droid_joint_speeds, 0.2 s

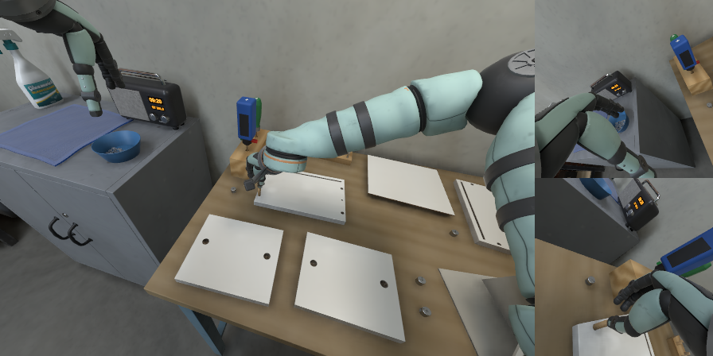R joints 119 56 -112 110 -138 55 -112, 570 -108 59, 10 -5 -99, 96 27 8, 16, tips 13 25 105, 20 54 106, 5 54 105. L joints 118 61 -61 99 124 -119 104, 522 124 317, 0 0 -100, -100 0 0, 81, tips 13 10 103, 18 -89 104, 3 -90 105. Torso joints 195. Base. Head -14 32. Camera 179 -22 440, 71 -20 -68, -24 -97 5

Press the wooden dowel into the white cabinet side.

[-0.01, -0.01, 0.00, 0.01, -0.03, 0.01, 0.03, 0.80, 0.000, 0.000, 0.000, 0.000, 0.000, 0.000, 0.000, 0.000, 0.000, 0.00, 0.00, 0.00, 0.00, 0.00, 0.00, 0.00, 0.00, 0.000, 0.000, 0.000, 0.000, 0.000, 0.000, 0.000, 0.000, 0.000, 0.000, 0.000, 0.000, 0.00, 0.00, 0.00]
